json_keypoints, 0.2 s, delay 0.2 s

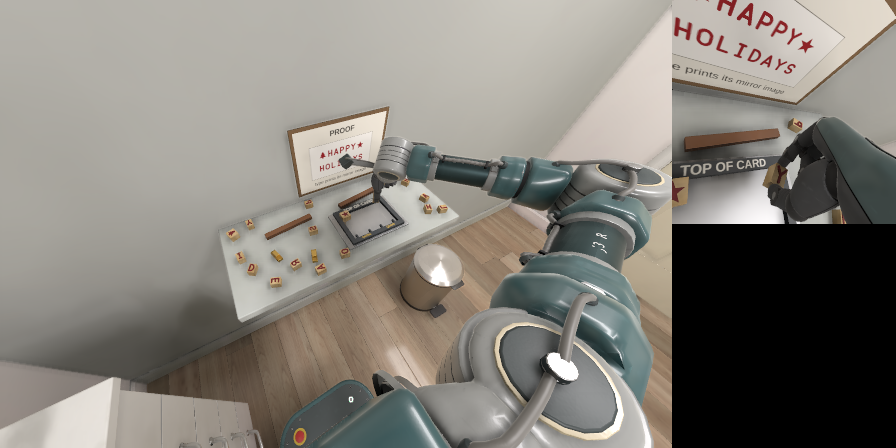R 501 -398 919, 0 -1 -100, 79 -62 1, 10, tips 15 29 124, 16 65 126, 7 44 65, -10 41 58, -21 40 52. Camera 119 -43 1384, 56 -31 -77, -49 -87 0
{"arm": {"points": [501.6, -396.0, 1039.5, 489.4, -388.5, 919.4, 512.9, -407.0, 919.6], "thumb": [14.7, 29.3, 123.9], "index": [16.0, 64.6, 125.6], "middle": [6.8, 43.7, 64.5], "ring": [-9.5, 40.8, 57.8], "little": [-21.4, 40.3, 52.3]}}

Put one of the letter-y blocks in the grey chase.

{"arm": {"points": [507.5, -322.3, 1029.7, 498.4, -322.2, 909.6, 518.3, -323.9, 909.8], "thumb": [16.3, 39.9, 121.6], "index": [17.0, 52.6, 121.6], "middle": [6.8, 44.7, 62.5], "ring": [-10.5, 41.8, 56.8], "little": [-21.1, 40.5, 52.0]}}
